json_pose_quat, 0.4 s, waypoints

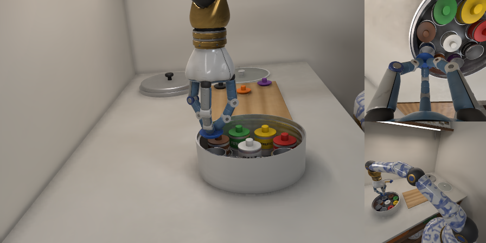R 591 339 104, 6 2 -100, -77 64 -3, 8, tips 0 -13 146, 10 6 146, -10 6 146. Base. Camera 547 1025 388, 13 -92 -37, -99 -10 -10
{"arm": {"position": [0.591, 0.339, 0.104], "rotation": [0.029, -0.425, 0.905, -0.003], "gripper": 0.008, "thumb": [0.000, -0.013, 0.146], "index": [0.010, 0.006, 0.146], "middle": [-0.010, 0.006, 0.146]}, "base": [0.000, 0.000, 0.000]}

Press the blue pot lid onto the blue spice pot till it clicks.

{"arm": {"position": [0.588, 0.340, 0.079], "rotation": [0.031, -0.424, 0.905, -0.002], "gripper": 0.000, "thumb": [0.000, 0.001, 0.138], "index": [-0.007, -0.004, 0.134], "middle": [0.007, -0.004, 0.134]}}
